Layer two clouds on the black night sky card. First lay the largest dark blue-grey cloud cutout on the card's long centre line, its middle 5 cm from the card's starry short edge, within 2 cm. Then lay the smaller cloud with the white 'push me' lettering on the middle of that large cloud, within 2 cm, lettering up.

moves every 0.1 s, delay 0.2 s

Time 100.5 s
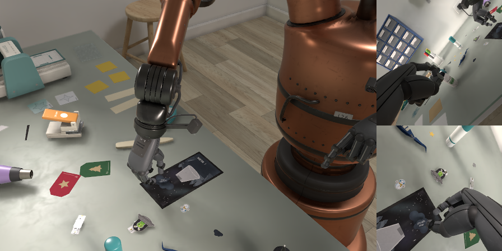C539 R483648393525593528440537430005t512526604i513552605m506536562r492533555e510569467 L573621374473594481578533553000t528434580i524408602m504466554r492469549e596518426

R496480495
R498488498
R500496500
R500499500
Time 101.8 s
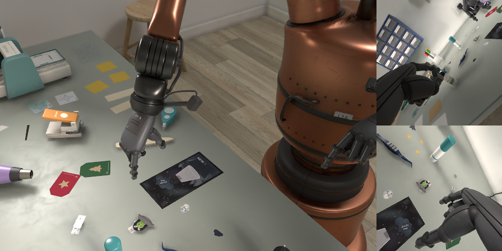C539 R481633392513598516438520424058t512492604i512588604m506536562r492533555e506553477 L573621374473594481578533553000t528434580i524408602m504466554r492469549e596518426

R503481523485497511500
R503485525485497511500e494485540
R503488526485497511500e489502545
R501491525486498511500
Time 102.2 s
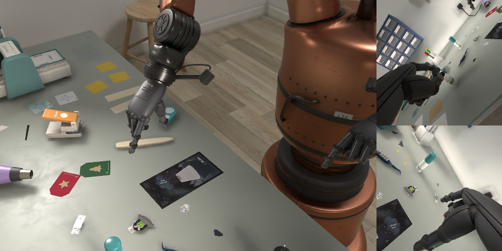C539 R481624401495600493440492421060t512490603i513589604m506536562r492533555e504540493 L573621374473594481578533553000t528434580i524408602m504466554r492469549e596518426

R501492522487498510500
R501495516490498507500
R500497510494499505500
R500499504497499502500
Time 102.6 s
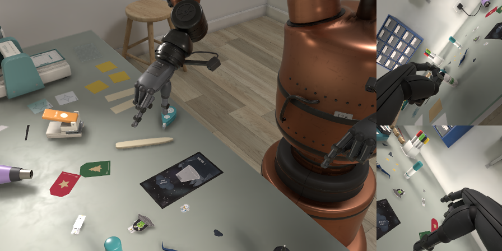C539 R481620411481594473445467423060t512490603i513589604m506536562r492533555e500546511 L573621375473594481578533553000t528434580i524408602m504466554r492469549e596518426

hold
R500499500500500500500
hold
hold
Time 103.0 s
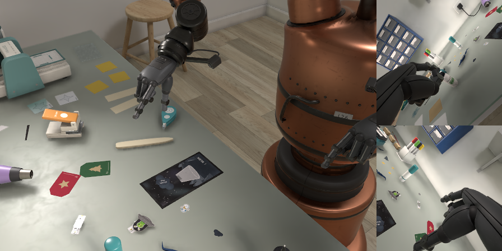C539 R481620412478593469447463424060t512490603i513589604m506536562r492533555e499547513 L573621374473594481578533553000t528434580i524408602m504466554r492469549e596518426

hold
R500500500
hold
hold
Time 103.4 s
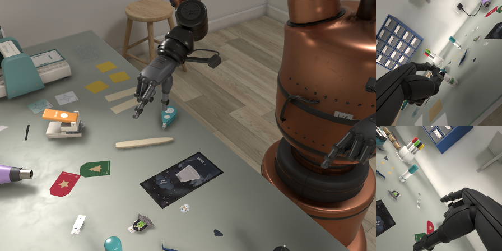C539 R481619412478593470447463424060t512490603i513589604m506536562r492533555e499547513 L573621374473594481578533553000t528434580i524408602m504466554r492469549e596518426

hold
hold
hold
hold
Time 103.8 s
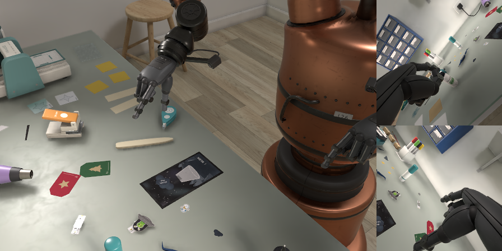C539 R481620412478593470447463424060t512490603i513589604m506536562r492533555e499547513 L573621374473594481578533553000t528434580i524408602m504466554r492469549e596518426

hold
hold
hold
hold
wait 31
done
